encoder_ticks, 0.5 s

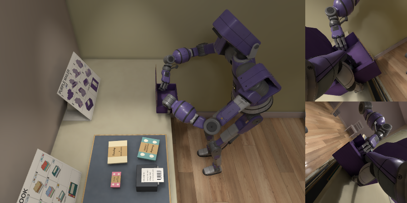R joints 36 52 -23 97 93 -58 -85, 470 -228 860, 37 12 -92, 5 99 15, 5, tips 16 40 123, 21 60 124, 5 60 125, -13 60 122. L joints 65 19 -52 84 71 -74 -49, 464 -26 856, 0 0 -100, 7 100 0, 57, tips 15 -11 124, 21 -86 125, 4 -80 124, -12 -77 122. Torso joints 467. Base. Camera 717 965 2048, -10 -67 -74, -99 13 1
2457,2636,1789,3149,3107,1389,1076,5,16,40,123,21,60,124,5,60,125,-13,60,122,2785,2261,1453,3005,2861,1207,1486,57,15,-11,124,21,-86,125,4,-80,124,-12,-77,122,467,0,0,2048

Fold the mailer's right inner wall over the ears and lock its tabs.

2321,2669,1843,3260,3054,1589,972,0,15,48,120,21,57,123,5,55,123,-12,54,120,2785,2256,1434,2990,2833,1204,1491,55,15,-11,124,21,-83,125,4,-80,125,-12,-77,122,465,0,0,2048
